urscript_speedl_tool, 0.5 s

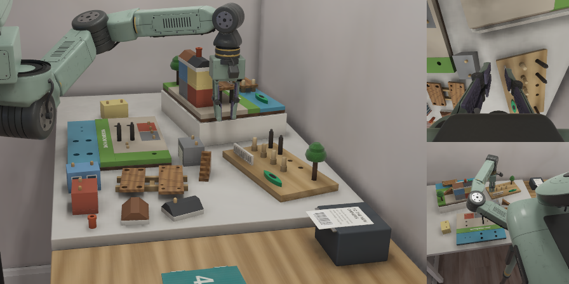R 40 521 1591, -1 100 0, 98 1 19, 28. Base. Camera 645, 1 36 93, 100 -2 0

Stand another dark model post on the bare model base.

speedl(in_tool([-0.081, 0.208, -0.005, 0.01, 0.01, 0.02]), a=5)
rq_move(196)
set_base([0.000, 0.000, 0.000])
